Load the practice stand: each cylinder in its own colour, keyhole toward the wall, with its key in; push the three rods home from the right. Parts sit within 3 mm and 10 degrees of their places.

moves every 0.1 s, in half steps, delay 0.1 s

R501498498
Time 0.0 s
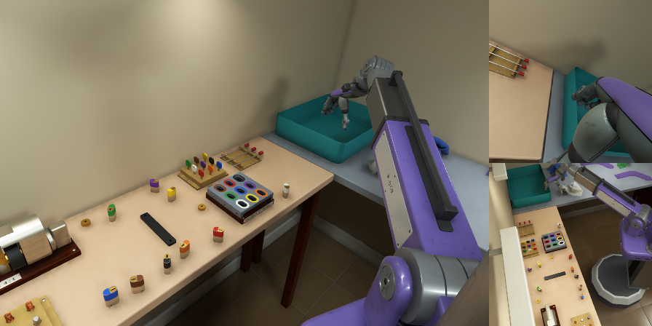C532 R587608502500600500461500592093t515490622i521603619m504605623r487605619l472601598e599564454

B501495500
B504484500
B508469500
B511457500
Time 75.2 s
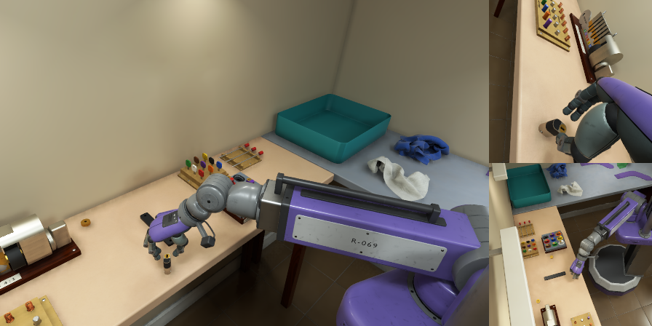C532 R466653385498599517401500489028t515526622i523569623m506569623r491532578l482532570e519602377

R502498501
hold
hold
R501512503500498500500t500503500i500499500m500497500
R501526503501494498500t500504500i500498500m500495500
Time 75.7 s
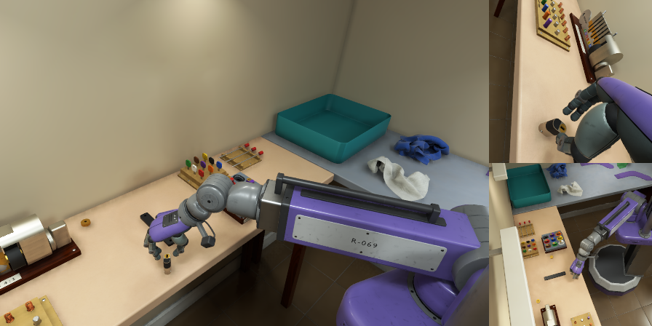C532 R466655385498598517401500488026t515527622i523569623m506567623r491532578l482532570e519603377

R501530503t500504500
R502522501t500504500i500498500m500495500
R503512499t500503500i500498500m500495500
Rt500503500i500498500m500495500
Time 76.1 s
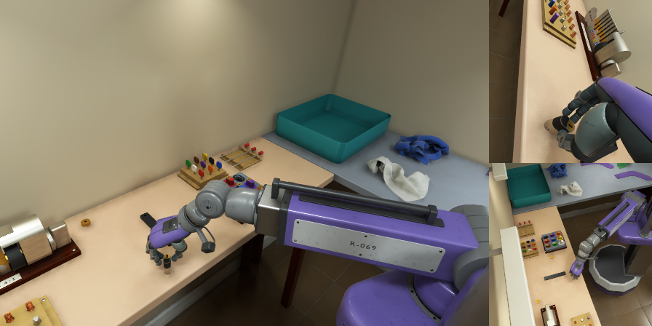C532 R466659385498598517401501486018t515531622i523566623m506562623r491532578l482532570e518607377

Rt500503500i500498500m500495500
Rt500499501i500498501m500501500
Rt500499500i500498500
Ri500496500
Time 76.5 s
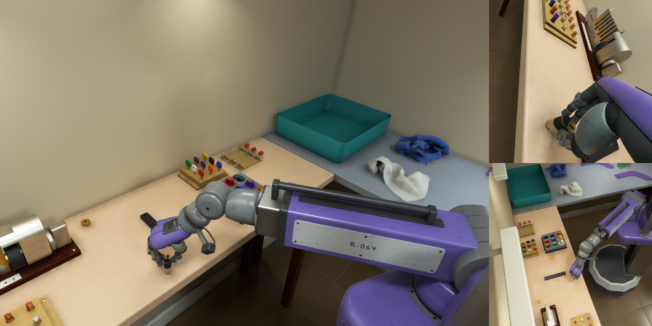C532 R466659385498598517401501486017t515531622i523564623m506561623r491532578l482532570e519607377

Ri500495499
hold
Rt500504499i500501500m500498499
Rt501510497i500499500m500495498r500499497l501500499
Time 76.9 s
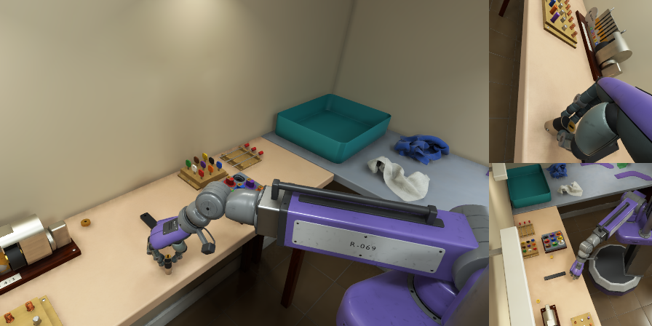C532 R466659385498598517401501486016t515531622i524561622m506562623r491532578l482532570e518607377

Rt502515495i499496499m500493497r501499496l502499496
Rt502514495i499493498m500492497
Ri499492498r500499496l502499496
Rr500499496l501499496
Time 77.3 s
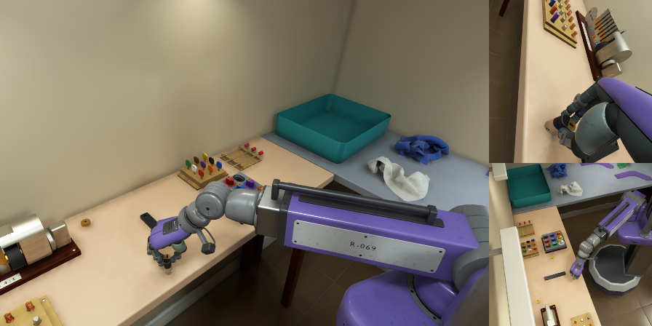C532 R466659385498598517401501486012t515534621i524561622m507560622r492531575l483531566e519607377

Rr500499496
Ri499494498r500499496l501499496
R502494501r500499496l501500496
R503474506499498502500
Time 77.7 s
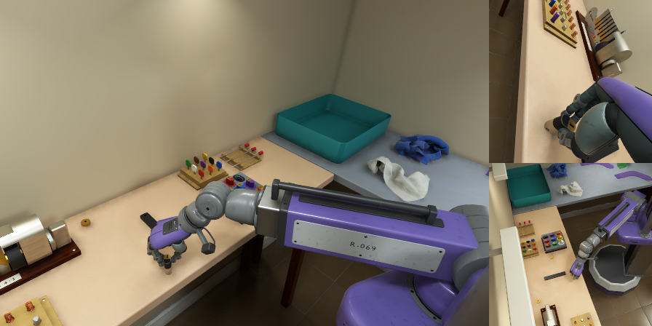C532 R466659385498598517401501486012t515534621i524561622m507560622r492530571l484530561e519607377

R510452519499496502500r500499496l500500498
R528450556500488500500t501513496r500499496l500500498
R547456594500480500500
R558466620500476500500r500500496l500501499
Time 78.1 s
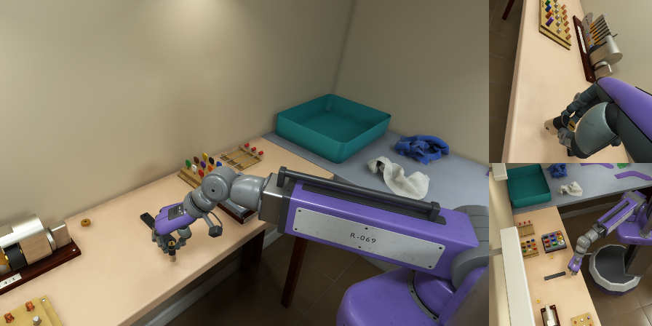C532 R472649399496598517403500476012t515534622i524561622m507560622r492528567l483530558e523600387

R561472626500474500500
R561478626501474498500
R562478629501474498500
R561478626501474498500
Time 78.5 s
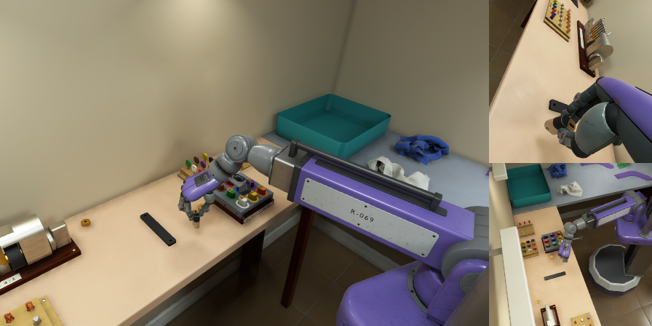C532 R483645421493598516408500461012t515534622i524561622m507560622r492529565l483531557e531596412

R562476629500474500500
R562476629500474500500
R563478627501474498500
R563478627501474498500
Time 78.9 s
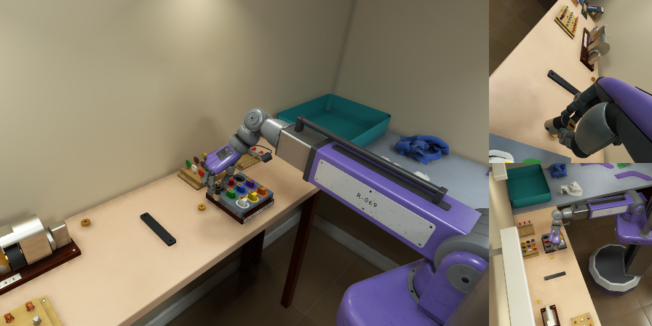C532 R495641446490598514417500445012t515534622i524561622m507560622r492529565l483531557e538592439

R561480626501474498500
R560492624501476498500
R553510611501478498500
R538530577501484498500
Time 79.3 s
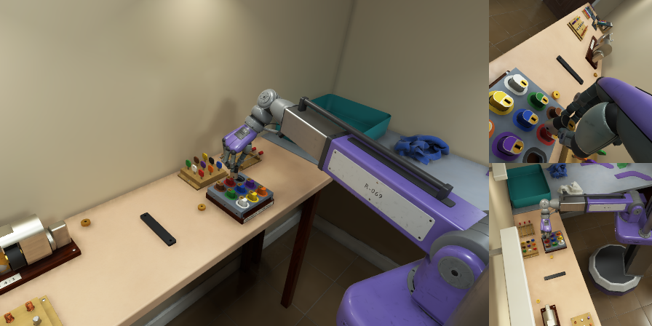C532 R507640471488598512428500431012t515534622i524561622m507560622r492529565l483531557e544591465

R518540537
R508528511
hold
R502500496
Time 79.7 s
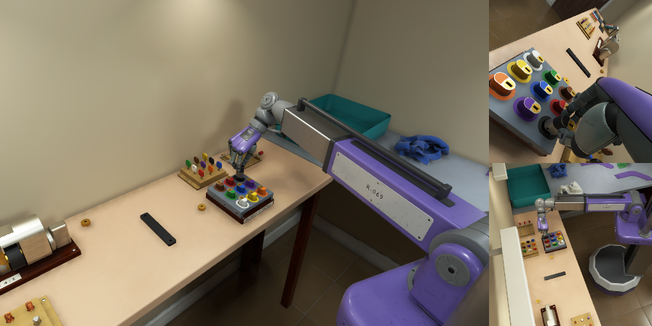C532 R509646476488599512430500429012t515534622i524561622m507560622r492529565l483531557e545596471

R502498496
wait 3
R502496496
hold
hold
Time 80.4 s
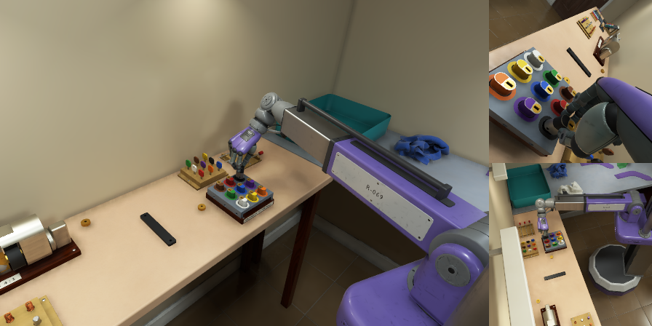C532 R509646476488599512430500429012t515534622i524561622m507560622r492529565l483531557e545596470

R503496499
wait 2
R502500501501500503500
R502504501501502503500
R502510501
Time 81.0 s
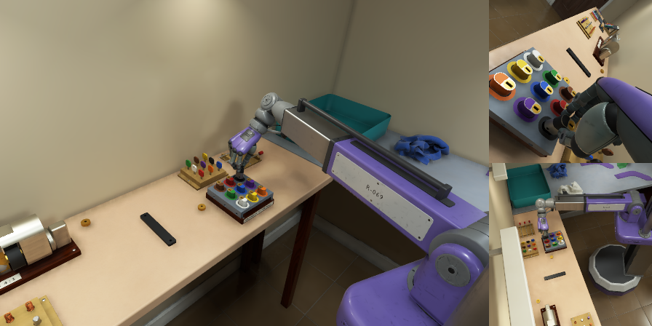C532 R509646476487598513429500429012t515534622i524561622m507560622r492529565l483531557e546597470

R501514498
R501518498t500513495i499494499r500500498l501500500
R504522497
R503520499
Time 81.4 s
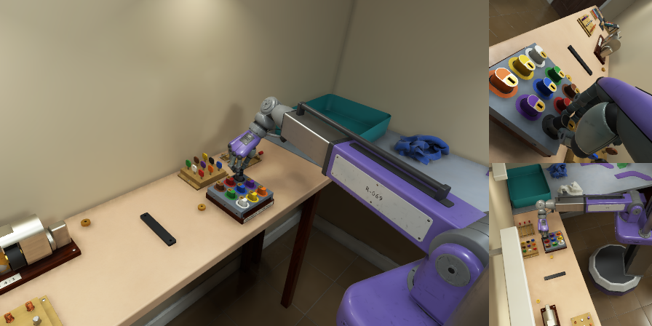C532 R509650476487598513429500429012t515534622i524561623m507560623r492529565l483531557e546600470

R503516499
R503508499
hold
hold
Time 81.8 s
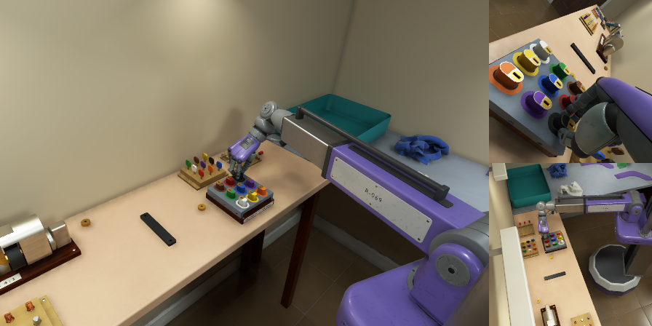C532 R509653476487598513429500429012t515534622i524561623m507560623r492529564l483531556e546602470

hold
R503498499t500507498i499497499m499496498r500500499
Rt500501500i500499500m500501500r500500501
Rt500499500i500501500r499500500
R503498499r500500499
Rt500499500i500501500m500501500r500500499
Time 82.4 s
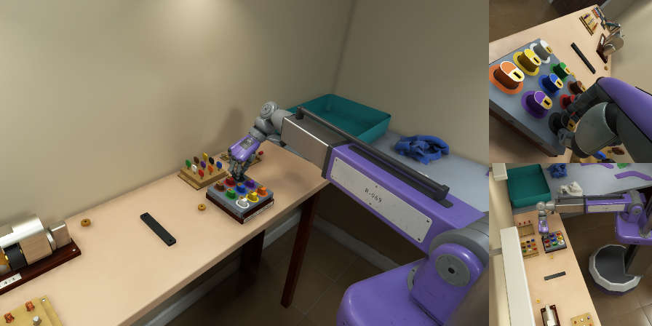C532 R509653476487598513429500430015t515532622i524562623m507562623r492529565l483531557e546603470

R503494499t500499500i500501500
R503476499t500496500i500505500m500504500
R496458503501500503500
R473452524505496507500i500502500m500503500r500500503l500499503
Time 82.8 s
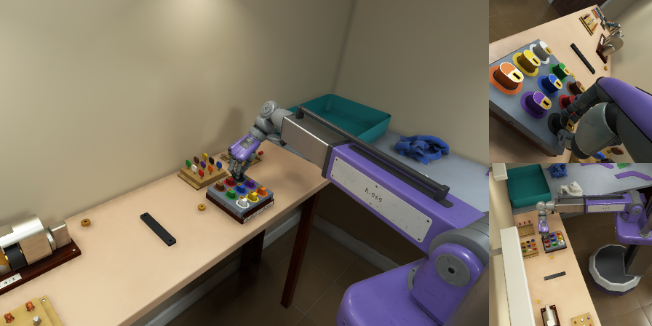C532 R509650476487598513429500429020t515530622i524565623m507564623r492529565l483531557e546599470

R446462548510494510500r499501506l499500505
R428486566513492514500m500501500l499501510
R425510566515490515500i500501500l499501507
R445526550511492513500i500501500r500501503
